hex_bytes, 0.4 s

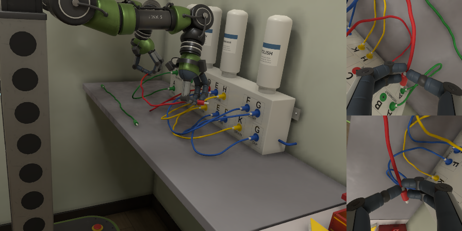R 95 293 942, 26 96 10, 49 -23 84, 3, tips 0 -13 128, 12 4 131, -12 11 131. L -59 299 1283, 34 94 -1, -88 32 36, 2, tips 0 12 128, 12 -4 131, -12 -11 131. Base. Camera 436, 3 34 94, 100 -9 0

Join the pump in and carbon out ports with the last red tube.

98FA5383475485C63CFFF80080080080080080080080080062D7578C769D8B5B0EFFF80082880D8007DA80F8007DA80D800800800
